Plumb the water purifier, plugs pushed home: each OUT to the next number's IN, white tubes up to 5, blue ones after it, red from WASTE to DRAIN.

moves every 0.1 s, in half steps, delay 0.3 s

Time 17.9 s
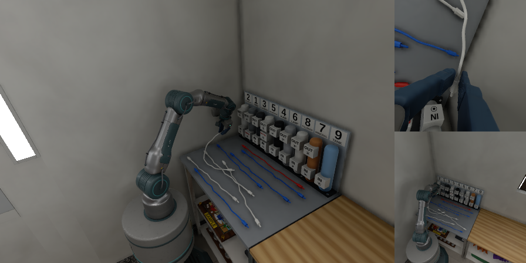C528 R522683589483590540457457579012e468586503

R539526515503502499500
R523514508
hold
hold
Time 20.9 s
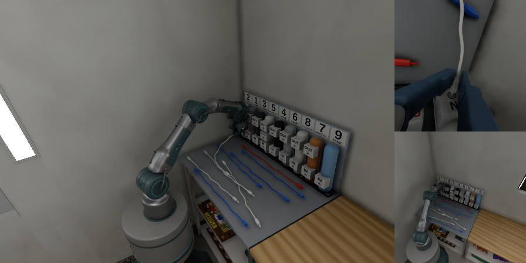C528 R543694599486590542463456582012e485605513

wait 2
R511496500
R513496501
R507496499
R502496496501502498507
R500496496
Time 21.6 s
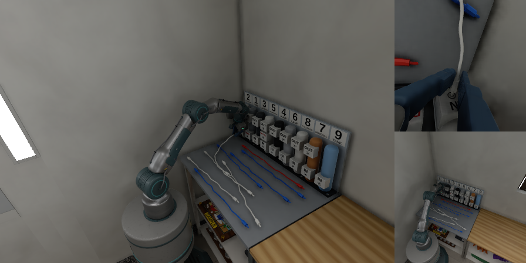C528 R544694599486590542463456582012e485606514

hold
R498496495501500498500
hold
hold
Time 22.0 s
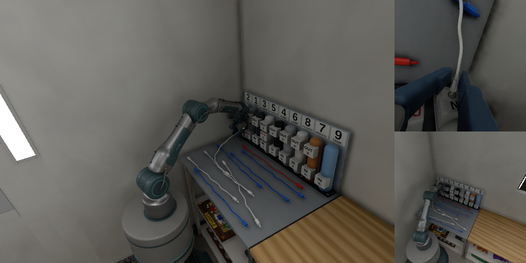C528 R544694599487590542463456582019e485605513

R496496498
R492498499501500498500
R484500497502502494500
R480502496503502493500
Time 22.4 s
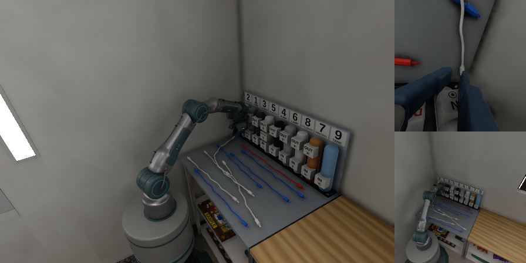C528 R544694599487590542463456582019e484604513

R481500494503502493500
R489502491
R499502491
R509502495
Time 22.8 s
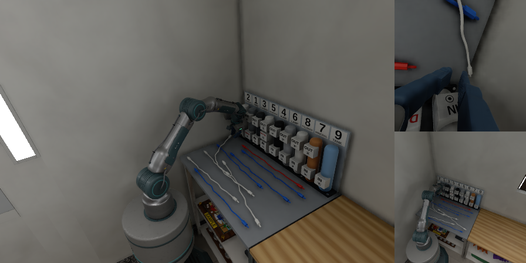C528 R541694598491590543462457582019e482601512

R513500501
hold
hold
hold
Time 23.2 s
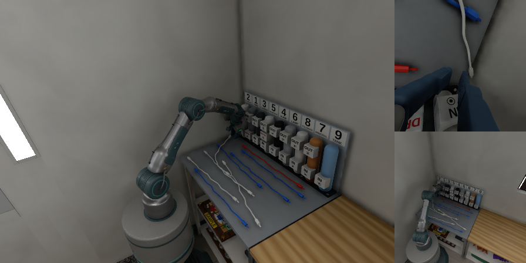C528 R541695598492590544462457582019e481600512

R499496497502500501487
hold
hold
hold
hold
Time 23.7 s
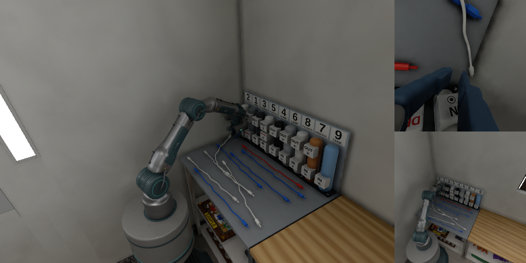C528 R542695598492589544462456582019e482601512

hold
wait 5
R493490486498508499519
R486480470498520499500
R474464447496534500500
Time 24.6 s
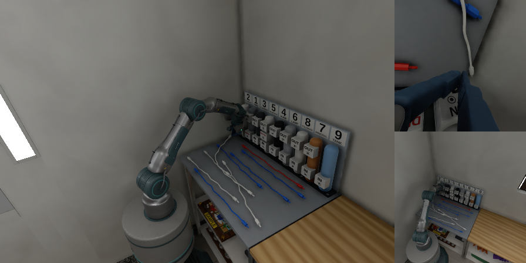C528 R542695598492589544462456581002e482601512

R464456426495548502500
R455448414493558502500
R452446407493562503500
R453446405494562506500
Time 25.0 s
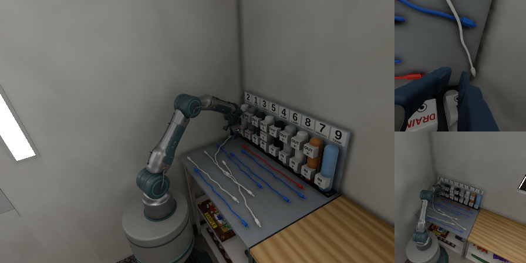C528 R538691591499590543477458588021e476594507

R454446403492564506500
R452444403493564507500
R450444402493564506500
R450444404494564507500
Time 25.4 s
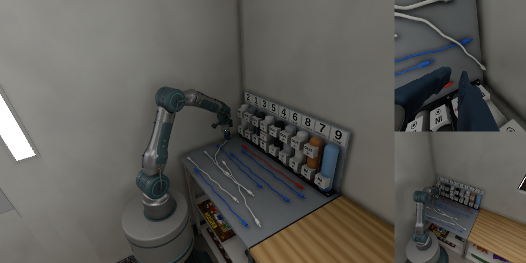C528 R528680571514592537519461590021e460578493

R451446403495564507500
R450444403496560508500
R449444402497556508500
R452446406498544506500
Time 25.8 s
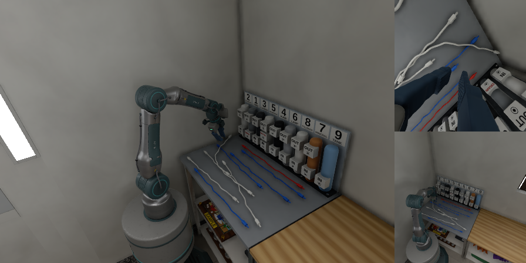C528 R518669552525594525560465572021e442569478

R455452415498530503500
R466462436498516503500
R477474458
R490486479
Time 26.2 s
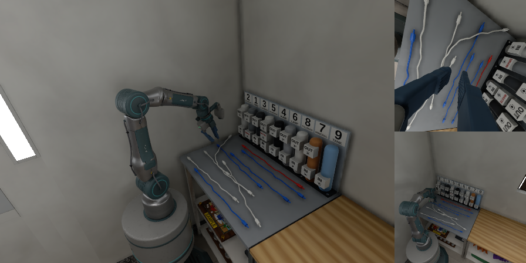C528 R507659532528595516583468546021e427566463

hold
hold
hold
hold
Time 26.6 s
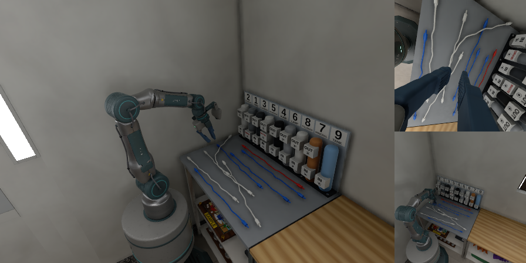C528 R503655524527595514585470542021e418566456

hold
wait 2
R497502505500492500500
R496506512500478500500
R494514520500460500500
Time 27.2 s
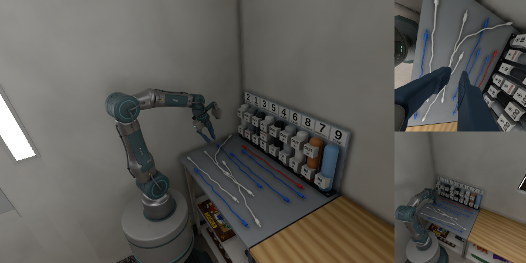C528 R503655524527595513585470543021e419566456

R493518524500444500500
R491522530502434501500
R490524532501432501500
R490524532502430499500
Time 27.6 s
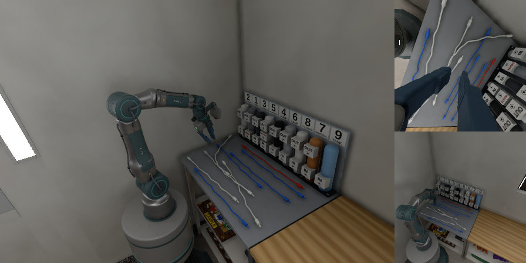C528 R503657528524595518575470559021e420566457

R491524533502428499500
R489524532500428500500
R489524531500428500500
R490524531502428502500
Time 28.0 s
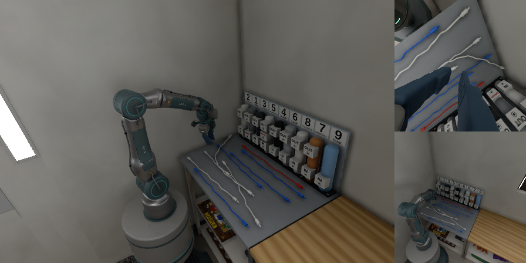C528 R501662535512595527537470588021e425566461

R490524531502430502500
R490524529500430500500
R488524530500430500500
R489524528502428501500
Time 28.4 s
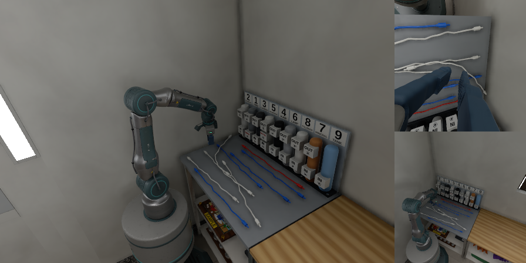C528 R499668542496595530488470595021e433567468

R489526528502428501500
R490524527500430500500
R492524527500430500500
R493524528500430500500
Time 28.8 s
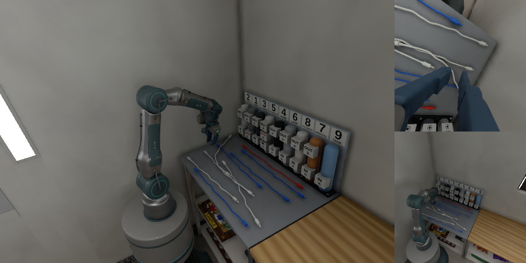C528 R497673548482595524443470576021e444569477

R492526527500430500500
R491524527503430501500
R492524526503430501500
R493524526500430500500
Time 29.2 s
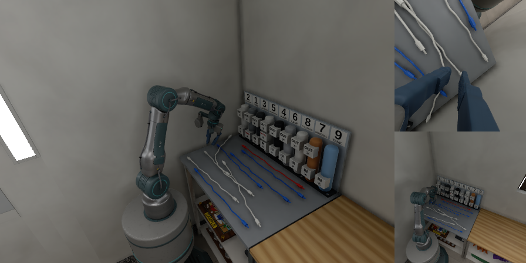C528 R496679554473596512412471538021e452574487

R492526529500430500500
R492532536500438500500
R493538541500448500500
R493534539500466500500
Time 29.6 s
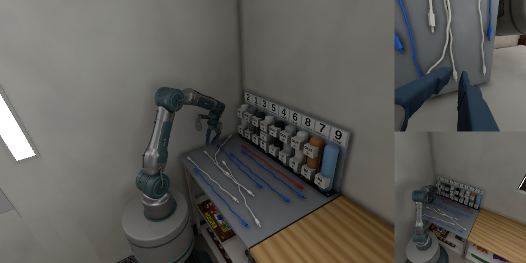C528 R495685560470595497405470490021e458579498

R495524530503482499500
R498510514503494499500
R498502504
hold
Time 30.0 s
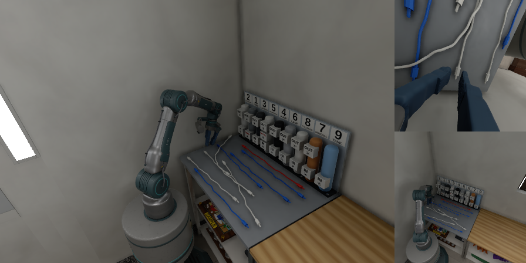C528 R493692569473595487414469460021e461586510

hold
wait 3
R493508488500498500500
R486522478
R481534471
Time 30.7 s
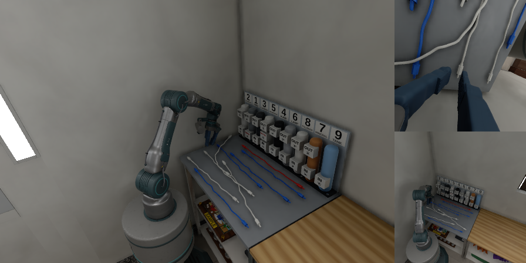C528 R493693570473595487414470458021e461588512

R479542467
R482542473
R490538484500498500500
R496530494
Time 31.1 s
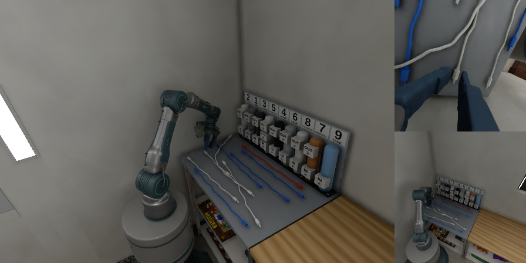C528 R490699566473595487415470458021e461587511

R499520497
R499508497
hold
hold
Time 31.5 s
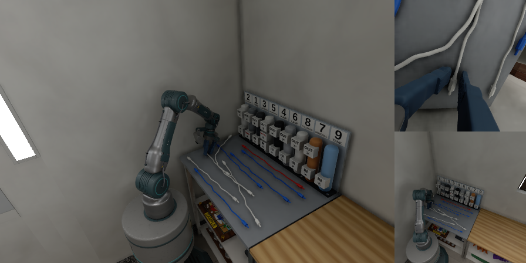C528 R489707564473595486415470457021e461588512

R497502496500500500496
hold
hold
R497506496
R499506497
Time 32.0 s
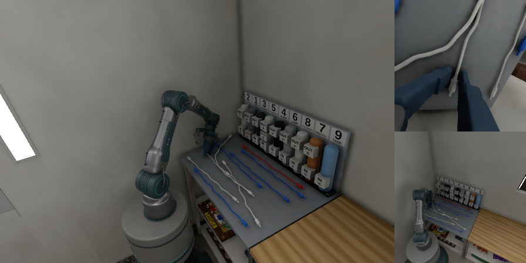C528 R489707564474596487415471457020e462588512

R499506497500500500494
hold
hold
hold
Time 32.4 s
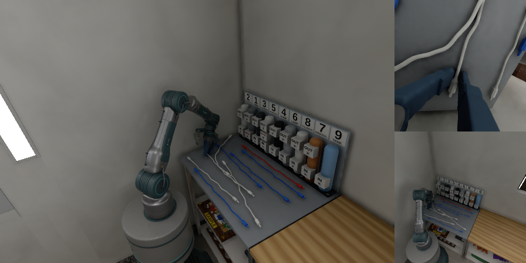C528 R489708564474596487415471457016e462588512

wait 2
R497498496
R496486498
R490466497500502500500
R480448494
